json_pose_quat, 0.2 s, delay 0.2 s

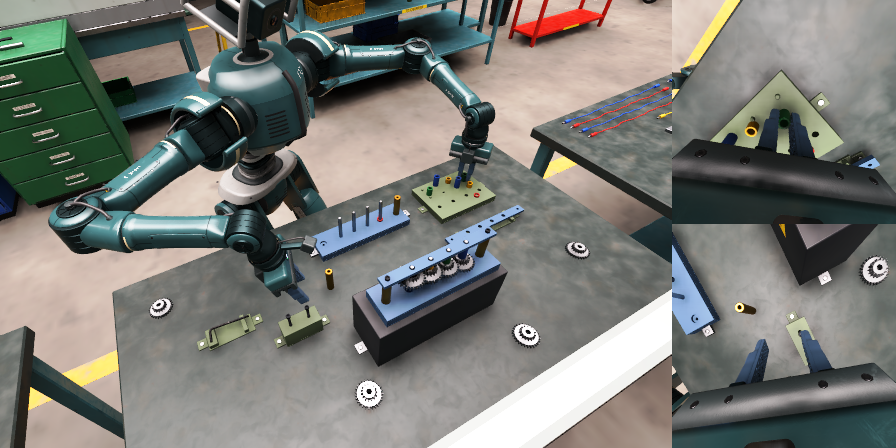R 389 -353 129, 24 23 -94, 71 -71 0, 46. L 544 286 43, -1 1 -100, 100 6 -1, 15. Base. Camera 722 -667 779, -41 56 -72, 84 54 -6
{"right": {"position": [0.389, -0.353, 0.129], "rotation": [0.064, -0.910, -0.377, -0.157], "gripper": 0.046}, "left": {"position": [0.544, 0.286, 0.043], "rotation": [0.008, -0.685, -0.729, -0.001], "gripper": 0.015}, "base": [0.000, 0.000, 0.000]}

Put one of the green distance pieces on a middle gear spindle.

{"left": {"position": [0.543, 0.283, 0.071], "gripper": 0.000}}
